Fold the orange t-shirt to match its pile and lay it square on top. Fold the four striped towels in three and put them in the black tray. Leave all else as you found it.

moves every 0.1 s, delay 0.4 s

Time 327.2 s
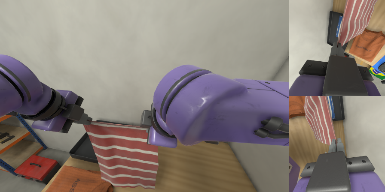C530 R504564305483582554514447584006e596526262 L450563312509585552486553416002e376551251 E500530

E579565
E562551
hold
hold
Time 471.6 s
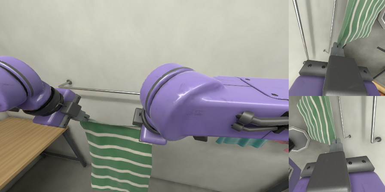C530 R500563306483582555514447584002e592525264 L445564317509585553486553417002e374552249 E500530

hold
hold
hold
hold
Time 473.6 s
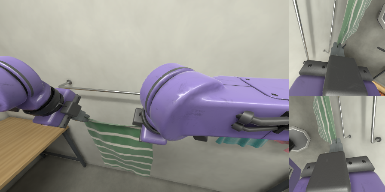C530 R500563306483582555514447584002e592525264 L445564317509585553486553417002e374552249 E500530

L498501502 B516500536
B518501543
L499500500 B521501550
B524501556
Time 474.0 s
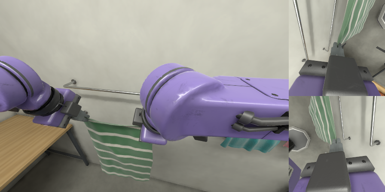C530 R500563306483582555514447584002e592525264 L445564317509585553486553417002e374552250 E500530

R498500500 B526501561
L499500501 B529502567
B531502571
B532502574
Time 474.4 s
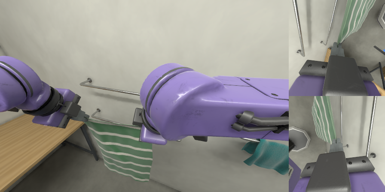C530 R500563306483582555514447584002e593525261 L445564317509585553486553417002e375553251 E500530

B533503577
L499500499 B535503581
B536503582
B536503582
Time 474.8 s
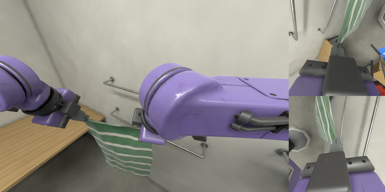C530 R499563306483582554514447584002e593525260 L445564317509585552486553416002e375553251 E500530

B536503583
B536503582
B536503581
B535503580
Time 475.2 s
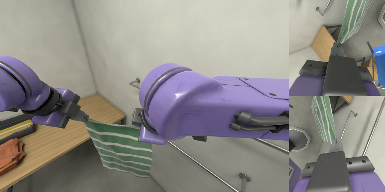C530 R499563306483582554514447584002e592525264 L444564317509585552486553416002e374553249 E500530

B533503577
B532503573
B530503568
B528502564
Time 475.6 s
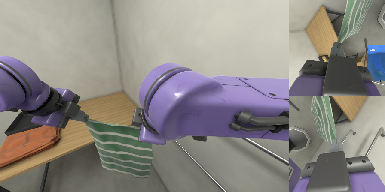C530 R499564306483582554514447584002e592525264 L444564317509585552486553416002e374553249 E500530

B526502558
B524502554
B521502548
B518501541
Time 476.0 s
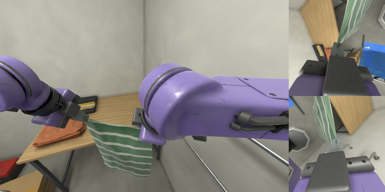C530 R500564306483582554514447584002e592525264 L445564317509585552486553416002e374553249 E500530

L501500499 B515501534
B511501528
B508501521
R502499498 B505501513
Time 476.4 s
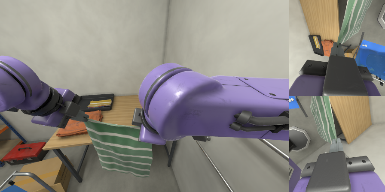C530 R500564306483582554514447584002e592525263 L445564317509585552486553416002e374553249 E500530

L501499499
hold
hold
hold
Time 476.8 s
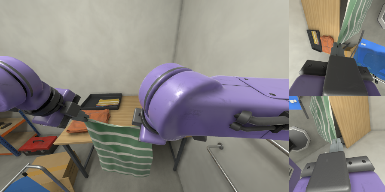C530 R500564306483582554514447584002e592525264 L445564317509585552486553416002e374553249 E500530

L500500500
hold
hold
hold
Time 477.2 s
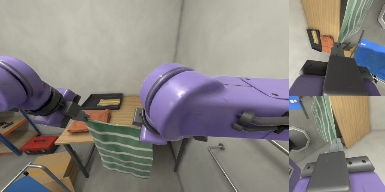C530 R500563306483582555514447584002e592525264 L445564317509585552486553416002e374553250 E500530

B500500500
hold
B501500500
B508500503
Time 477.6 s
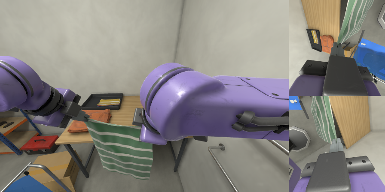C530 R500563306483582554514447584002e592525264 L445564317509585552486553416002e374552249 E500530

B520500506
B533500508
B544500508
B553500512
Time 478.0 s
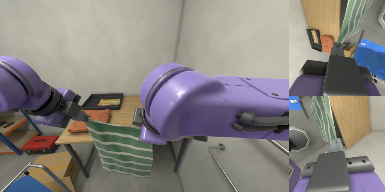C530 R500563306483582555514447584002e592525264 L445564317509585553486553417002e374552250 E500530

B560500516
B563500518
B563500520
B561500520
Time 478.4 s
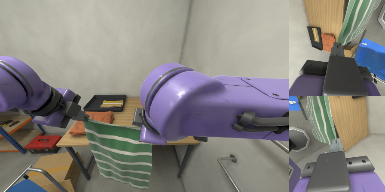C530 R500563306483582555514447584002e592525264 L445564317509585553486553417002e374553250 E500530

B555500519
B547500516
B537500513
B525500509
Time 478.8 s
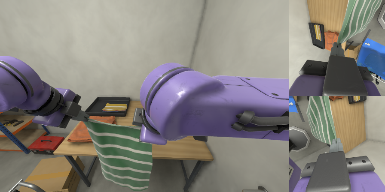C530 R500563306483582554514447584002e592525263 L445564317509585552486553416002e374552249 E500530

B511500505
B507500502
B514500499
B528499497
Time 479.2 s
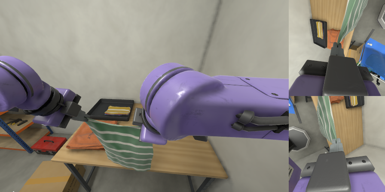C530 R500564306483582554514448584002e592525260 L445565317509585552486553416002e374552247 E500530

B541499493
B551499492
B558499491
B562499490
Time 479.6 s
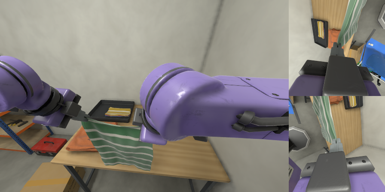C529 R500563307483581555514446583002e592525267 L445564318509584554486554417002e374553253 E500530

B564499490
B562499490
B558499491
B551499492
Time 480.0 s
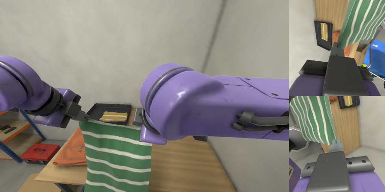C530 R500564306483582554514448584002e592525260 L445565317509585552486553416002e374552244 E500530

B542499494
B530500496
B518500499
hold
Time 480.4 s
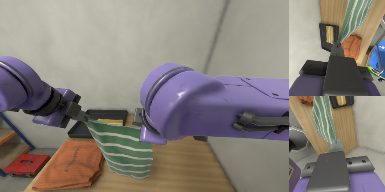C530 R500563306483582554514447584002e592525260 L445564317509585552486553416002e374552246 E500530

hold
hold
hold
hold
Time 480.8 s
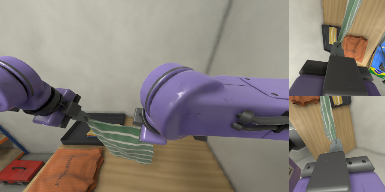C530 R500564306483582554514448584002e592525263 L445564317509585552486553416002e374552248 E500530

hold
hold
B501500503
B506500512
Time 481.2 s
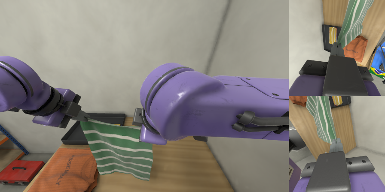C530 R500563306483582555514447584002e592525264 L445564317509585553486553417002e374553250 E500530

B513500527
L499501503 B521501542
R498501505 B527501556
R497501504 L497502504 B532502564
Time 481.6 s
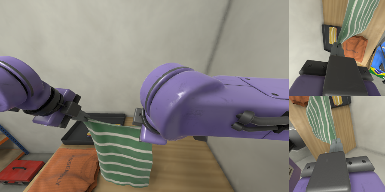C530 R500563306483582555514447584002e592525265 L445564317509585553486553417002e374553250 E500530

L497501501 B535502570
R498500499 B536502571
L499499498 B534502569
B531502564
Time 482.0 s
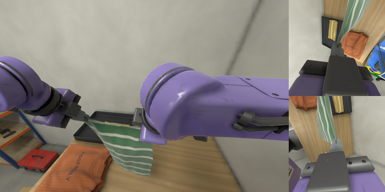C530 R500563306483582554514447584002e592525263 L445564317509585552486553416002e374553249 E500530

B527502555
B522501542
L501499498 B514501527
R502499498 L502499498 B506501511
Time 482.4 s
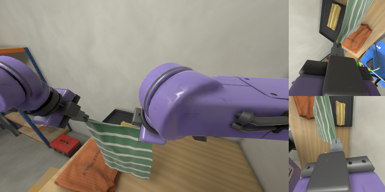C530 R499563306483582554514447584002e592525263 L445564317509585552486553416002e374553249 E500530

L503499497 B505501493
R503499496 B512500474
L503500501 B522500456
B529499444
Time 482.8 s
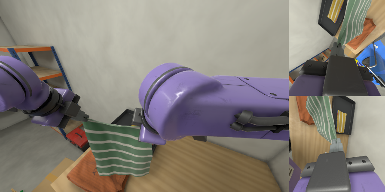C530 R500564306483582554514448584002e592525263 L445564317509585552486553416002e375553248 E500530

R502502509 B533499436
B534498435
B530499441
B523499454
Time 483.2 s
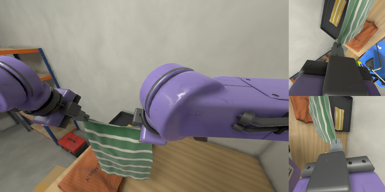C530 R500563306483582555514447584002e592525265 L445564317509584553486554417002e375552251 E500530

B514500471
hold
R497499497 L497499496
hold
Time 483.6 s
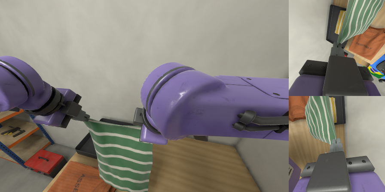C530 R500564306483582554514448584002e591525262 L445565317509585552486553416002e374552245 E500530

hold
hold
hold
hold
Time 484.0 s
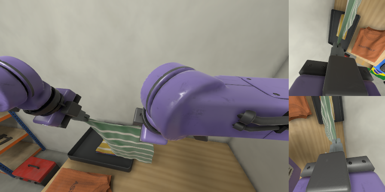C530 R500563306483582554514447584002e592525264 L445564317509585552486553416002e374552250 E500530

R499500499
hold
hold
hold
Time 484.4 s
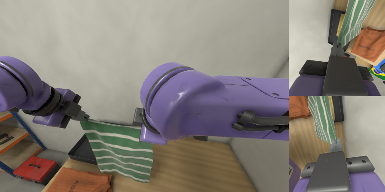C530 R500563306483582554514447584002e592525263 L445564317509585552486553416002e374552249 E500530

hold
hold
hold
E510509
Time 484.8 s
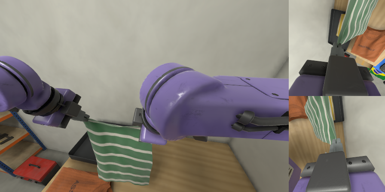C530 R500563306483582554514447584002e592525264 L445564317509585553486553416002e374552250 E500530

E534528
E562551
E580565
E575562
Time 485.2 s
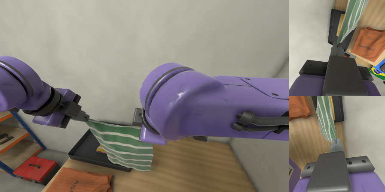C530 R500563306483582555515447584002e592525263 L446564318509585552486553417002e374552250 E500530

E551542
hold
hold
hold
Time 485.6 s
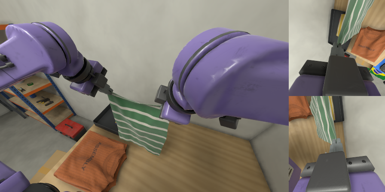C544 R522558304499582557537447576002e598520237 L473559331524585548463553424002e385547286 E517544

hold
hold
hold
hold
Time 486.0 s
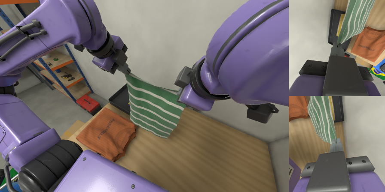C548 R529557303504582557544447573002e598518229 L482558333528585545456553428002e391546297 E522548

hold
hold
hold
hold
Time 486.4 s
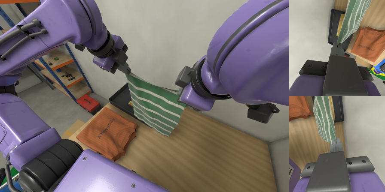C548 R529557303504582557544447573002e598518229 L482558333528585545456553428002e391546297 E522548

hold
hold
hold
hold
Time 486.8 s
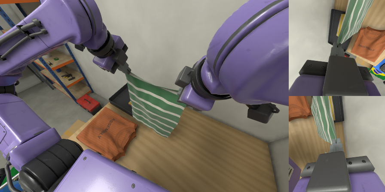C548 R529557303504582557544447573002e598518229 L482558333528585545456553428002e391546297 E522548

hold
hold
hold
hold
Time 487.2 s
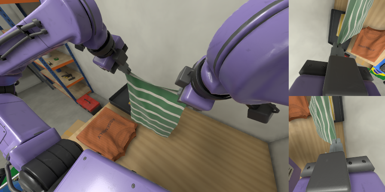C548 R529557303504582557544447573002e598518229 L482558333528585545456553428002e391546297 E522548

hold
hold
hold
hold
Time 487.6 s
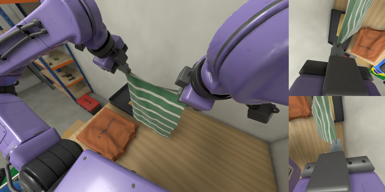C548 R529557303504582557544447573002e598518229 L482558333528585545456553428002e391546297 E522548

hold
hold
hold
hold
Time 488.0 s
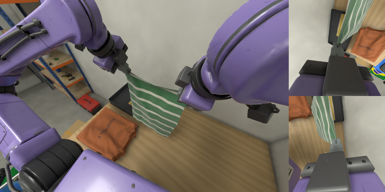C548 R529557303504582557544447573002e598518229 L482558333528585545456553428002e391546297 E522548

hold
hold
hold
hold
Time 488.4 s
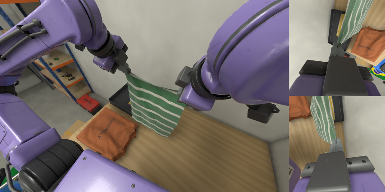C548 R529557303504582557544447573002e598518229 L482558333528585545456553428002e391546297 E522548

hold
hold
hold
hold
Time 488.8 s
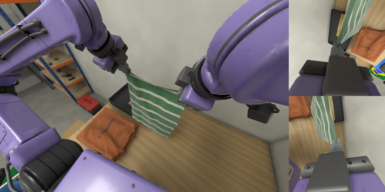C548 R529557303504582557544447573002e598518229 L482558333528585545456553428002e391546297 E522548

hold
R500500504501500500500 L500500504
R501499509502500499500 L501499509501500499500e502504505
R502499517503500498500 L502499517502500499500e503506508
R502499524503500497500 L502499524503500498500e503507509
R502499530504500497500 L502499529503500498500
R503498533505500497500 L502498532504500498500
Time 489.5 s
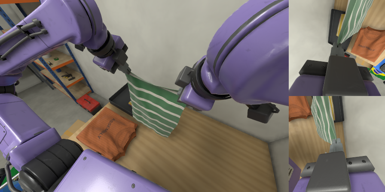C548 R529557303504582557544447572002e598519229 L482558334528585545456553428002e391546297 E522548

R503498534506500497500 L502498534504500498500
R503498533506500497500e493503517 L503498534505500498500
R503498534507501497500e493504518 L503498534505500497500
R503498534507500497500 L503498534505500497500
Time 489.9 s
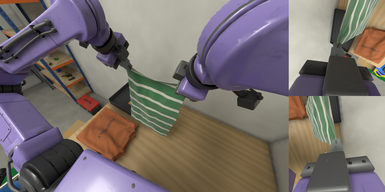C548 R529557311507580560542443571002e596518233 L483557341529583548457556429002e392548300 E522548

R503497535506500496500 L502498534504500497500
R503497535506500496500 L502497534504500498500
R503498534506500497500 L502497534504500498500
R503498534507500497500e492506518 L503498534504501497500
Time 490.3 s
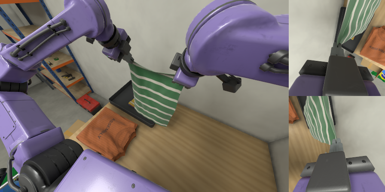C548 R530556325511574566540436565002e592519241 L484557356532579552459561432002e394549303 E522548

R504498534507500497500e492507519 L503498534505501497500
R504498535506500496500e491507519 L503498534505500497500
R503498535506500496500e490507517 L503497534505500497500
R502498534506500496500e489507517 L503497534504500497500
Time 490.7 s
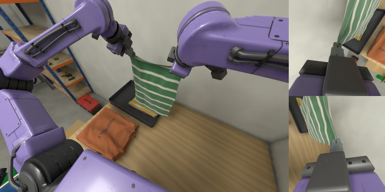C548 R531555337514569571537430561002e590520245 L484556367534576555460565435002e397549305 E522548

R503497534506500497500e489508517 L502498534504500498500
R503497534506500497500e489508516 L503498534504500498500
R504498534506500497500e488509516 L503498534505500497500
R503498534507500496500e487510516 L503497534505500497500
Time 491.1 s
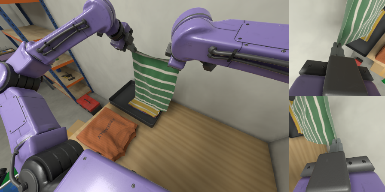C548 R533554352517562576534424555002e585524254 L486555382537571559462570439002e400550309 E522548

R503497534507500496500e487510517 L502497533505500497500
R502497534506500497500e486511517 L502497533504500498500
R503497534506500497500e485512517 L503498534504500498500
R503498534506500497500e484513516 L503498533504500497500
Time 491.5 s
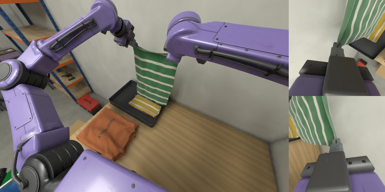C548 R534554363519557580531419550002e581526259 L486555393539568562464573442002e404550312 E522548

R503498531506500497500e485512515 L503498531504500497500
R502498527505500497500e486511513 L502498527504500498500
R502498521504500498500e489510510 L501498521
R501498514503500498500 L501499514502500499500
